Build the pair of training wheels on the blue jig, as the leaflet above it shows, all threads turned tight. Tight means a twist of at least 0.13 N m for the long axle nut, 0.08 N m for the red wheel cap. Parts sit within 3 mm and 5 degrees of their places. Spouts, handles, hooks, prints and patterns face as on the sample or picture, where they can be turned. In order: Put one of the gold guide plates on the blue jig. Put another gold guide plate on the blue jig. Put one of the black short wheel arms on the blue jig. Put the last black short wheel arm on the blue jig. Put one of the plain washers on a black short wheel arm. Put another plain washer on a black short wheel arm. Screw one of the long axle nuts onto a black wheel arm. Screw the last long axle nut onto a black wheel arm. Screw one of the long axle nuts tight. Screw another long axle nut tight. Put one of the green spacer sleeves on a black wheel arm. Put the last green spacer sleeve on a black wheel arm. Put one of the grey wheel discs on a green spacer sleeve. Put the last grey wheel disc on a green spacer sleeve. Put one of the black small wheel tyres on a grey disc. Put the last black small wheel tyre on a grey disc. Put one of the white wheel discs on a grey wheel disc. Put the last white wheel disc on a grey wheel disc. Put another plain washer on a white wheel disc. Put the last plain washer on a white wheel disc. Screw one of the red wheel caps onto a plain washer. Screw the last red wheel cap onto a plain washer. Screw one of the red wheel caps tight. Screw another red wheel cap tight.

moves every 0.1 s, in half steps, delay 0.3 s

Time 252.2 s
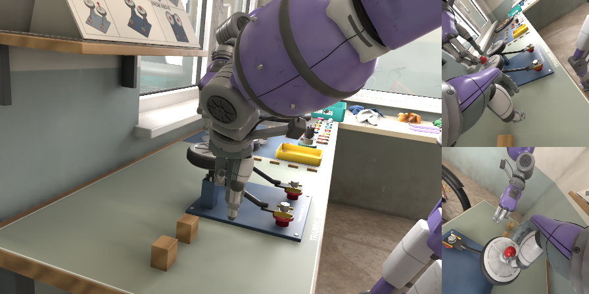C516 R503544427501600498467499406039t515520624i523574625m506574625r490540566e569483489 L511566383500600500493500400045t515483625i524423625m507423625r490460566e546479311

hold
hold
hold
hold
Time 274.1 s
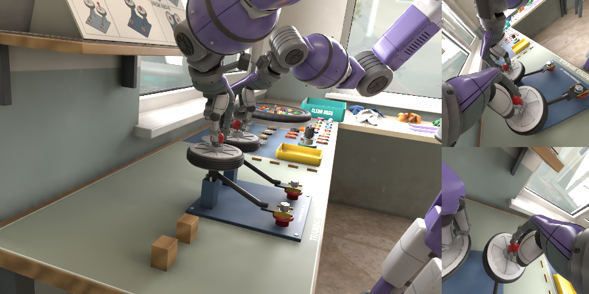C516 R515549462500600500435500576018t516529624i524562625m505563626r490543556e596512481 L503549427500600499460499408018t516471624i524439626m506437625r490457556e526475349

hold
L498498502500500500500
Rt500513497i499493498m500492497 Lt499486496i499508498m500506498
R502500498t500501500i500500501m500499500 L498500502t500501500i500501500m500501500
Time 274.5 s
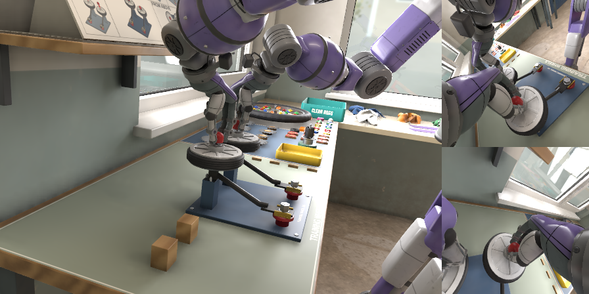C516 R515549462499600501449499586018t516530623i524563625m505563626r490543556e594512477 L503549427501600500445500417018t516471624i524439626m506437625r490457556e526476353

Rt500499500i500501500m500501500 Li500499500m500499500
Rt500499499i500501499m500501499 Lt500501500i499499500m500498500
R500502500500478498500t500498499i500501499m500501499 L498500502498476500500t499501500i499498500
R500502500500438498500t500497500i499502500m500502500 L498502500498438502500t499502500i500498500m500497500
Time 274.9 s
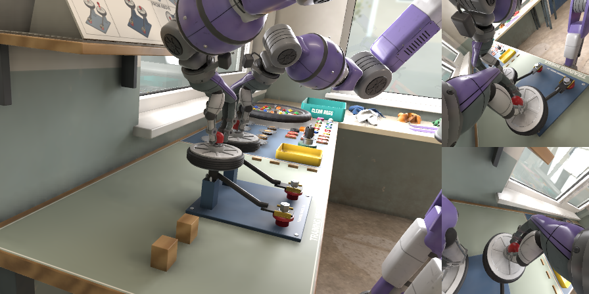C516 R515549462499600501449499586020t516529624i524563626m505564626r490543556e594512477 L503549427501600500444500417020t517472624i525438626m506437625r490457556e526476353

R500500500500416500500t500492500i499508500m500509499r500499504e539482580 L500502498500416502500t499508500i500490499m500492500r500501504
R502498500498422500500t499494501m501508499r500499505 L502500500502422500500t499507500i499489499r500502506
R500498500498430500500i500505500r500499505 L502498502502430500500t499504500i499491499r500503507
R498500500498434500500m501501500r500499505 L502500502500434500500i500498500r500501505e504492474
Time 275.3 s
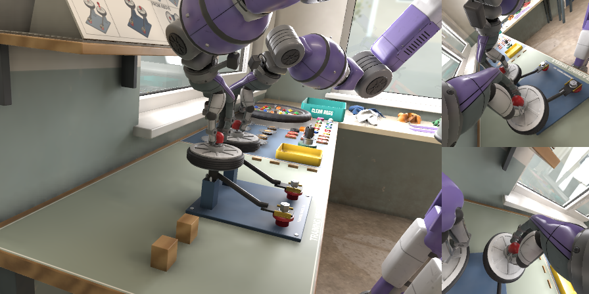C516 R515549462500600501427500568026t516526623i524566625m505567626r490543556e599510486 L502549427500600498471498404026t516474625i524434626m506433625r490457556e527475344

R498498502500434500500r500499505 L502500500500434498500i500502500r500500504
R500498502500434500500r500499504 L502500500500434498500
R500500500498434500500 L498498500500434500500m501500500
R500500502498420500500 L498500500500420502500
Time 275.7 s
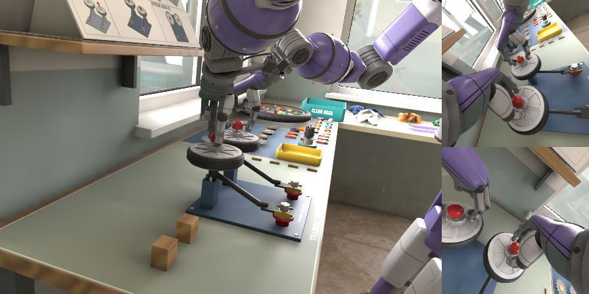C516 R515549462500600501404500528038t515520624i523573625m506574625r490541562e603506496 L503549427500600499516499401040t516480625i524424625m506427625r490460563e528472339

R500500502498408498500 L498500502500408502500
R498498502498406498500e465438533 L498500502500402502500
R498498502498408500500 L498500500500406502500
R498498504498408500500 L498500500498406502500
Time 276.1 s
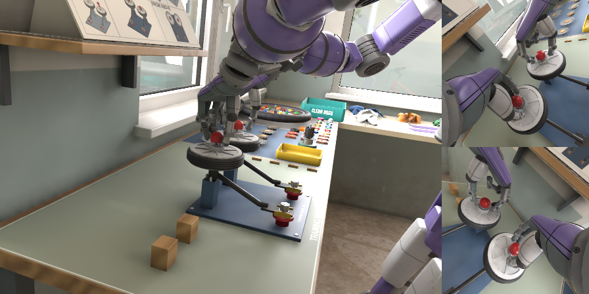C516 R516549462501600501406501466038t515520624i523573625m506574625r490540566e602495508 L503549427501600499570498429038t515480625i524427625m507427625r490459566e533483339

R498500500498406500500 L498502500498404502500e511538581
R498498500498398500500 L500500502498398502500
R498498500500396500500 L500500500498396500500
R498498498500414500500 L502502500498416500500
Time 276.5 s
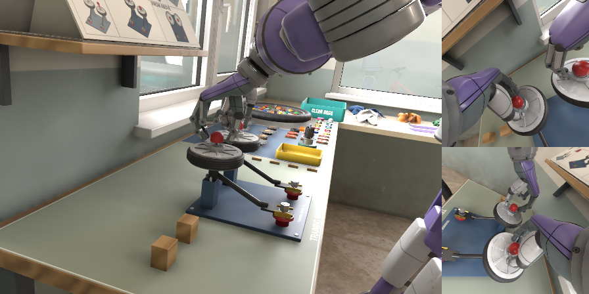C516 R516549462501600501450501414038t515520624i523573625m506574625r490540566e591488507 L503549427501600500600499492038t515480625i524427625m507427625r490459566e536493352

R500498498500454498500 L504502500496456500500e506506547
hold
hold
R500498500
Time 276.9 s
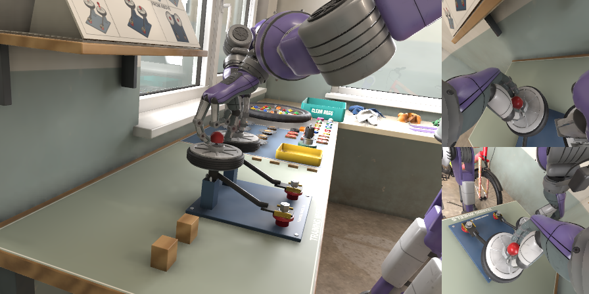C516 R515549462500600500513500401038t515520624i523573625m506574625r490540566e578485497 L502549427500600500584500555038t515480625i524427625m507427625r490459566e539498368

Rt500505500i500495500m500495500 L500500500500500500500t500494500i500505500m500505500
R500498500500500502500 L498500498
Ri500495500m500495500 Lt500495500i500505500m500505500
R500498502500502500500t500504500i500495500m500495500 Lt500495500i500505500m500505500
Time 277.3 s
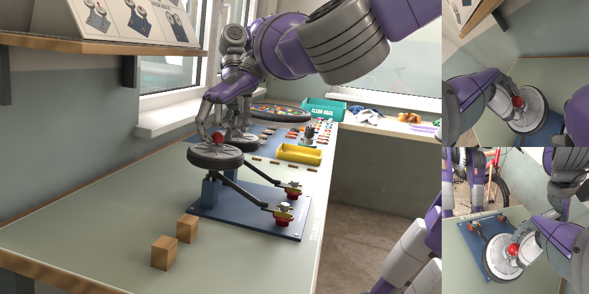C516 R515549462500600501515500401038t515520624i523573625m506574625r490540566e578485497 L503549427500600499583500556038t515480625i524427625m507427625r490459566e539498368

R498500500t500504500i500495500m500495500 Lt499495500i500505500m500505500
Rt500504500i500495500m500495500 Lt499498500i500505500m500505500
R500500498500518500500t500499500i500495500m500495500 L500500500502518500500t500501500i500503500m500501500
R500500500500560500500i500501500m500495500 L500500500502560500500t501489497i499504499m499505498r500500499
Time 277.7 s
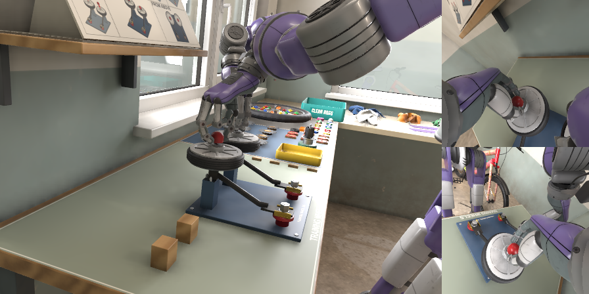C516 R515548462500600501515501401027t515525624i523567625m506567625r490540566e578485497 L503549427500600499582500557026t516474625i524433625m507433625r490459566e539498368

R500502500500592502500t501511497i499496498m500497498r500500499e577514559 L502500500500592500500t502477493i499508497m499509496r500500497
R502500502500602502500t502523493i499492497m499493496r500500497 L502500500500602500500t503469488i498513495m499513494
R502500502498598502500t503531489i498486495m499489494 L500500500500598498500t502472489r500500497e481458414
R500500500498594502500t503528490m499487494r500500497e558518523 L498498500500592498500t502472489i498514495m500513494r500500497
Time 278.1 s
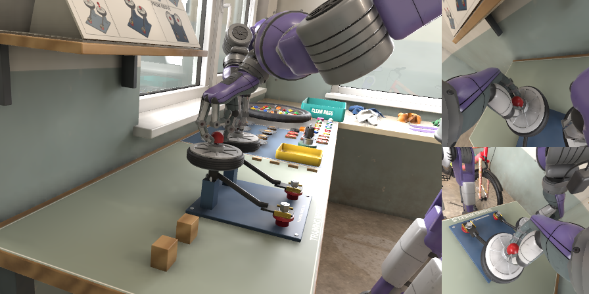C516 R515549462500600501485501401023t515525625i524563626m507562626r490540566e587487504 L502549427500600500595500530021t516472625i523436626m506436625r490459565e537495357

R500500498500590500500r500500497 L498498500502590500500
R500500498500590500500 L498498500502592500500r500500497
R500500500498594502500t504527490r500500497 L500500500502596498500
R500498500498588502500 L500498500502586498500t501473490r500499497e473438484
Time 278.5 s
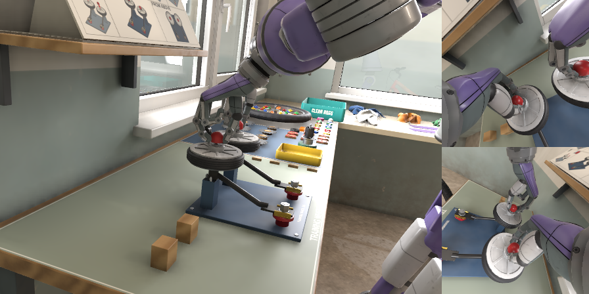C516 R515549462500600501424501435019t514529624i524562625m506563625r490540562e599490510 L503549427500600499592499461018t516470624i524436625m506437625r490459561e534487342

R498498500500576502500r500501497 L500498500502572498500
R498500500502566500500 L500498500500564498500
R500498500500562500500 L500498500500560500500r500499499
R500498500500562500500r500501499 L498498500500560500500
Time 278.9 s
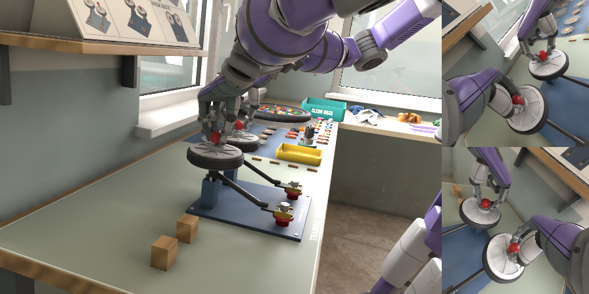C516 R515549462500600500400500495019t514529624i524562625m506563625r490541559e603500504 L503549427500600500548500412018t516470624i524437625m506436625r490459558e529475337

R500500500502560498500 L498498500500560500500
R500500500502560498500 L498498500500562500500e504528526
R500500500500574500500 L498498500500576500500
R500500500500588500500t504521494i498490497m500489496r500501499 L500498500500590500500
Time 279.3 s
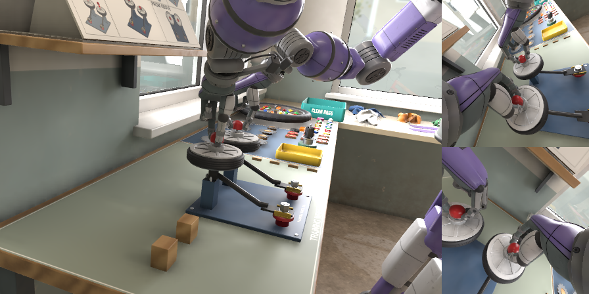C516 R515549462499600500406499535019t514529624i524562625m506563625r490542557e602505497 L503549427500600499511499401018t516470624i524437625m506437625r490458557e527470340

R500498498500568500500t504520494m500490496 L502498502502570498500
R500498498502528500500t504523492i498489496m500489495 L502496502500530498500
Rt504526491i498487496m500487494
Rt504525491
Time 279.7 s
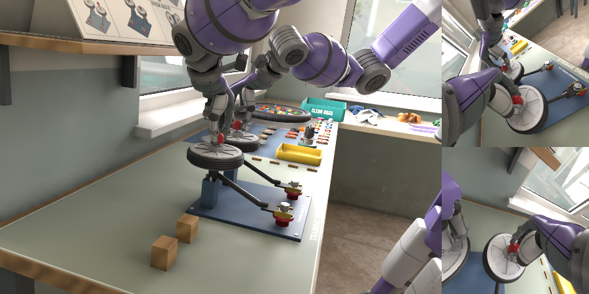C516 R515549462499600500439500579019t515529624i524562625m506563625r490543556e595511482 L502549427499600500456500410018t516469624i525436625m506436625r490458556e527476349

Rt503518494i499490497m499490496 Lt500479492i497512496m500510496r500499499
Lt500480493i497511497
Rt502511497i499494498m500494497 L500498500t500487496i499507498m500506498
R500500500t500502500i499499500m501499500 Lt500497500i500501500m500501500r500501501
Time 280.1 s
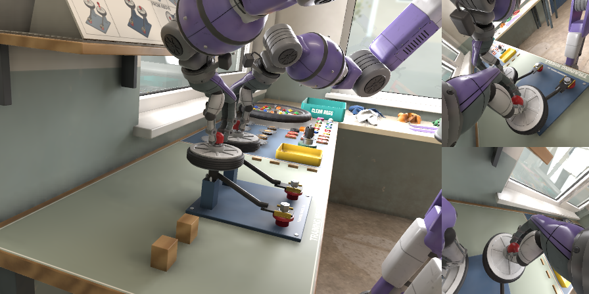C516 R515549462499600501449499586020t515529624i524563625m506563625r490543556e594511478 L503549427500600500445500416019t516470624i524436625m506436625r490457556e526476353

Rt500499500i499501500m501501500 Lt500501500i501500500m500499500
Rt500499500i500502500m500501500 L500500500i500499500m500499500
R500502500500486498500t500499500i500502500m500502500e502496518 L500500500500486500500t500501499i500498499m500498499
R500502500500450498500t500498500i500502500m500502500 L500500498500448500500t500501499i500497499m500498499
R502500500500422500500t500494500i500507500m500507500r500499503 L500502498498420500500t500507500i500492500m500493500r500501503
R502498500500420500500t500492500i500508500m500507500r500499505 L502500498500420500500t499508500i499492500r500501505
R502500500500428500500t500496500r500499505e529472565 L502500500502430500500t499506500i499496500m500495500r500502506
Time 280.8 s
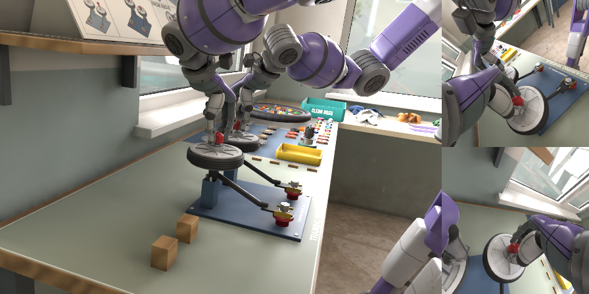C516 R515549462500600501441499581025t515526624i524565626m507566626r490543556e595510483 L502549427500600500453500412024t516473624i525434625m506434625r490458557e527476348

R500500500498434500500r500499505 L500500500500436500500t499502500m500498500r500501505e505490470
R500500500498434500500r500499505 L500500500500436500500r500501504
R502500502500434500500r500499504 L502502500500434500500r500500503
R500498502500436500500 L500498500500434500500
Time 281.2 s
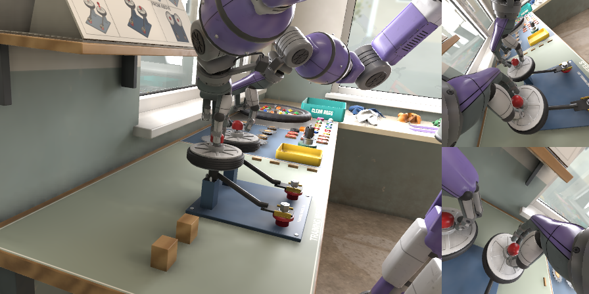C516 R515549462500600501410499543039t515519624i524573626m507573626r490542560e600507494 L503549427500600499502499400038t515480624i524426625m506428625r490459561e528473340

R500500500498428498500r500499501 L500500500500426500500
R500502500498414498500 L498500502500414500500
R500500500498408500500e473440534 L496498502500408502500
R500498502498410500500 L496498500500408502500
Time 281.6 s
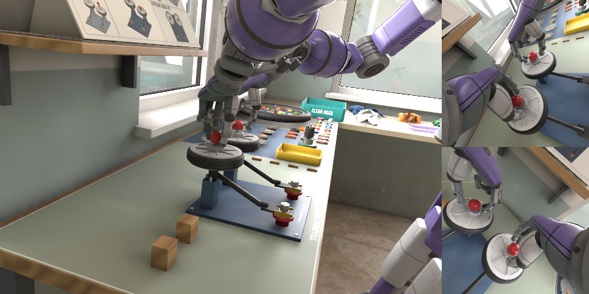C516 R515549462500600501401500488039t515520624i524574626m507573626r490541565e603497506 L503549427501600499554499416038t515480624i524427625m506427625r490460566e532480337

R498498504500412500500 L498500500500410502500
R498500500498410500500 L500504500498408500500e510540573
R498498500498406500500 L500502500498404500500
R500498500500402500500 L500500500498402502500
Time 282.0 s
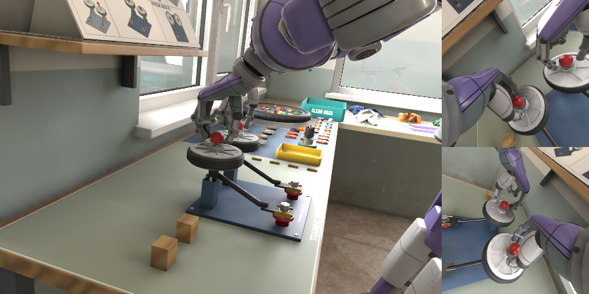C516 R515549462500600501429501429039t515520624i524574626m507573626r490540566e596487510 L503548427501600501594500467038t515480624i524427625m506427625r490460566e536491346

R500498498500400500500 L502500500498400500500e520526596
R500498498500430500500 L502502500496432500500
L502502500496474500500
hold
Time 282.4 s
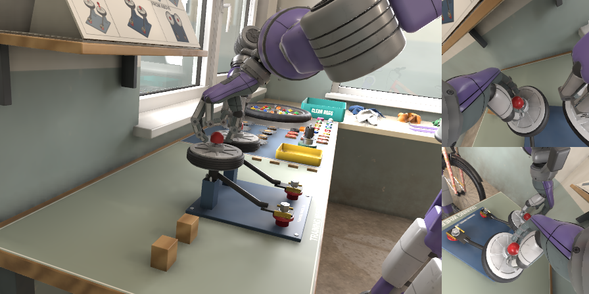C516 R515549462499600500493500400039t515520624i524574626m507573626r490540566e581485500 L503549427500600501592500538038t515480624i524427625m506427625r490460566e539498364

L502500500500500500500
L500500500
R498500500500498500500t500502500i500497500m500498500 Lt500498500m500501500
R500502500t500505500i500494500m500494500 Lt500495500i500504500m500504500
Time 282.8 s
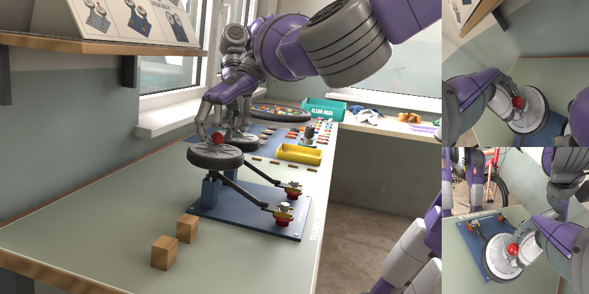C516 R515549462499600500514500401039t515520624i524574626m507573626r490540566e578484498 L503549427500600500582500557038t515480624i524427625m506427625r490460566e539498368

R500502500500500498500t500505500i500494500 L498500500t500495500
R500502500500500498500t500505500i500494500m500494500 Lt500495500m500504500
Rt500505500i500494500m500494500 Lt500496500i500503500m500504500
Rt500504500i500494500m500494500 Lt500496500i500503500m500504500
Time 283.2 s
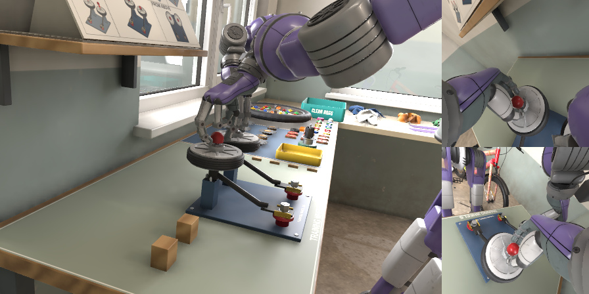C516 R515549462500600500515500401032t515523624i524569626m507569626r490540566e577484497 L503549427500600500582500557033t515477624i524429625m506430625r490460566e539498368

R500500500500502500500t500500499i500494500m500494500 L500500500500502500500t500501500i500503500m500504500
R500502500500536500500t500504499i500497499m499498499 L500500500500534500500i500503501m500504501
R500502502500578500500t501516496i499493497m499494497r500500498e563512556 L498500500500576500500i500503501m500504501
R500500504500598500500t503527491i498489495m499490494r500500497 L500500500500598500500i500505500m500499500
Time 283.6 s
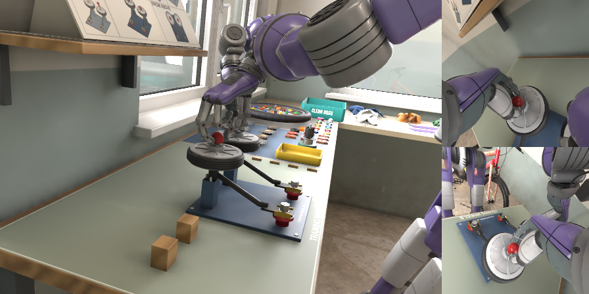C516 R515549462500600500515500401022t515526625i524564626m507563626r490540566e577484497 L503549427500600500582500557025t515474625i524433625m506434625r490460566e539498368

R502500500500600500500t504529490i497486495m499488494r500500497 L502498500500600498500i500507500e480462410
R502500498500596500500i497484495m499487494r500500497e570526528 L502500500502596498500i500504500
R502498498500594502500t505527490r500500497 L502500500502594498500t501491498i499505498m500507498r500500499
R502500498500590502500r500500497e546534500 L502500498502588498500t501480494i498508496m500512496r500500497
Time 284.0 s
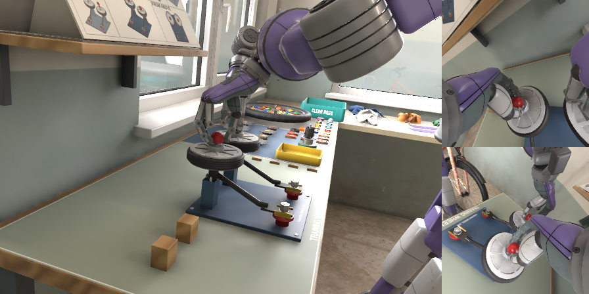C516 R515549462501600501469501405019t514529624i524563625m506562625r490540564e588486506 L502549427500600499599500514024t515476625i524436626m506437626r490460566e537495356

R500500498500594502500r500501497 L502500498502592500500t503471490i497514494m499515494
R500498498500594502500 L502500500500592500500i498515494r500500497e478442470
R500498498500582502500 L502498500500582498500t502474491i498516494r500500497e471434491
R500498498500570502500t506527490r500501498 L502498500502568496500
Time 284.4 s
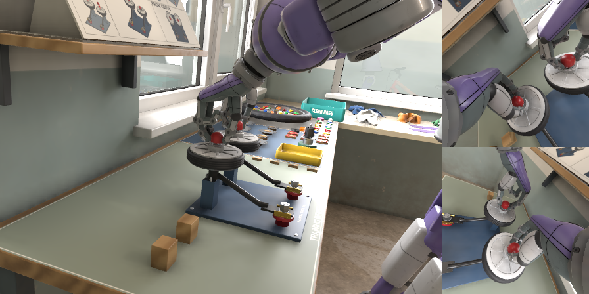C516 R515549462501600501416501446018t513529624i524563626m505561625r490540560e600491510 L502549427500600499585499447020t516473624i524437626m506438625r490460565e534486340

R500498498500566500500 L502498498500564498500t502475491r500500497
R500498498502564500500 L500498498500562500500
R500498498502562500500i497484494r500501499 L500498498500560500500r500499497
R500498498502562500500 L500498500500560498500
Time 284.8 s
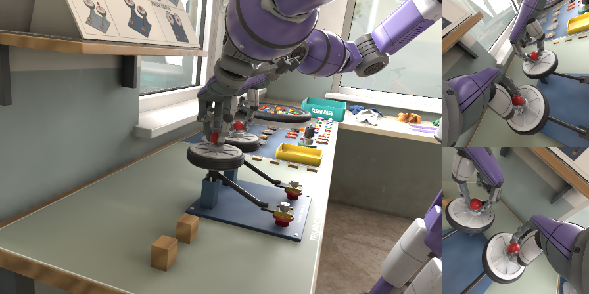C516 R515549463500600500401501511018t513529624i524563626m505561625r490542557e603503501 L502549427500600500533500406018t515471624i524437625m505439625r490460561e528472338

R500498498502568500500 L500498500498568498500e505538535
R500500498502584500500 L500498498500584498500r500499499
R500498498502584500500e456514424 L500498498502584498500
R500498498502550500500 L502498500502550498500
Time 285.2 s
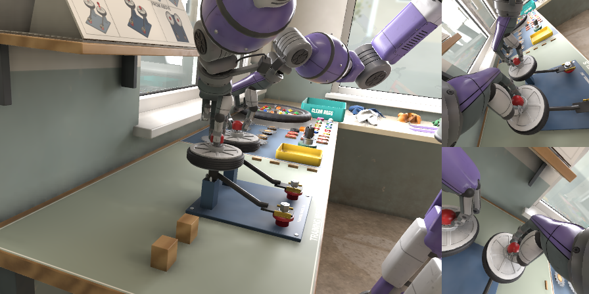C516 R515549463500600500413501549018t514529624i523563626m505561625r490543556e600508492 L502549427500600500494500400018t516471624i524437625m505439625r490459558e527472342

L502496500500514500500t501475491m500513494r500499499
R500498498500502500500 Lt500481494i498513496m501510496
Lt500482494i498512496
Rt503517495i499490497m501493497 L500498500t500489497i498507498m500506498
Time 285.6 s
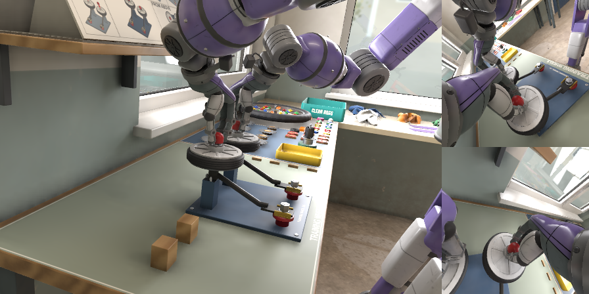C516 R515549463500600500448500585018t514529624i523563626m505561625r490543556e593511479 L502549427501600501445501416018t516471624i524437625m505439625r490458557e527477353

R500500498500502500500t501503500i500498500m500499500 Lt500498499i500501499m499502499
Rt500499500i500501500m500501500 L500500498t501500500i500499500m499500500
Rt500499500i500501500m499501500 Lt501500500i500498500m499499500
R500500500500484498500t500498499i499502499m500501499 L500500498498486500500t500501500i500498500m499498499
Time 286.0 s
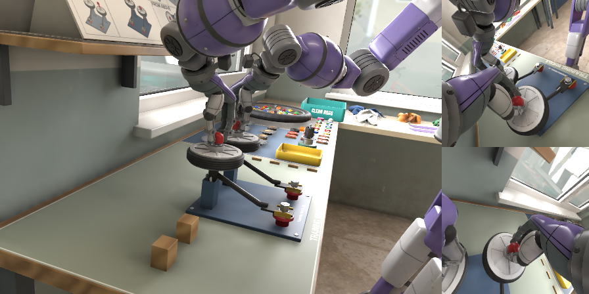C516 R515549462500600500448500586018t514529624i523563626m505561625r490543556e593511479 L502549427501600500445501416019t515472624i524438626m507439625r490457556e527477353

R500500500500448498500i499502499m500502499 L500500498498448500500t500502500i500497500m500498499
R500500500500420500500t501494500i500507500m500508500r500499503 L500502498498420502500t500506500i500493500m500491500r500501503
R502500500500418502500t501493500i501508500m501511500r500498506e537476578 L500500498500418500500i500492500m501489500r500501505
R500500500498426502500t501495500m501508500r500498506 L502498500502426500500r500501505
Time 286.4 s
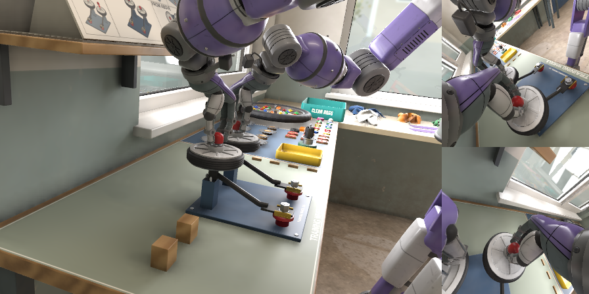C516 R515549462501600500441500581024t514526624i523566626m505564625r490543556e595510483 L502549427500600500453500412024t515474624i524435626m505436625r490457556e527477349

R500500502498430500500i501502500m501503500r500499506 L502500502502430500500t500501500m501497500r500501506e509500467
R500500500498430500500 L504500502502430498500i499500500m501501500r500501505e524536472
R500498500498428500500r500500503 L502500502500428500500r500501504e540568479
R500498502500422500500t500500501 L498498500500422502500m500501500e547578494
